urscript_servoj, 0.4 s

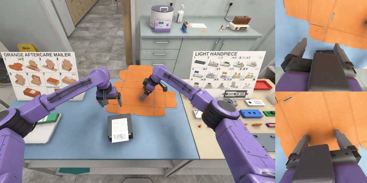R joints 73 15 100 50 -66 -78 -24, 656 -39 20, 10 41 -91, 97 -24 0, 94. L joints 72 41 104 95 -65 -109 87, 525 148 68, 0 -8 -100, -1 -100 8, 94. Torso joints 776. Base. Head 0 49. Camera 128 0 629, 66 0 -75, 0 -100 0
servoj([1.2802, 0.2532, 1.7415, 0.8723, -1.1560, -1.3531, -0.4175]) # right
rq_move(0) # right
servoj([1.2587, 0.7086, 1.8126, 1.6587, -1.1389, -1.8984, 1.5128]) # left
rq_move(0) # left
set_torso([0.776])
set_base([0.000, 0.000, 0.0000])
set_head([0.0013, 0.8495])

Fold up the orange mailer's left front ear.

servoj([1.2662, 0.2475, 1.7425, 0.8579, -1.1450, -1.3509, -0.4764]) # right
servoj([1.2326, 0.7153, 1.7885, 1.6759, -1.1856, -1.8588, 1.5173]) # left
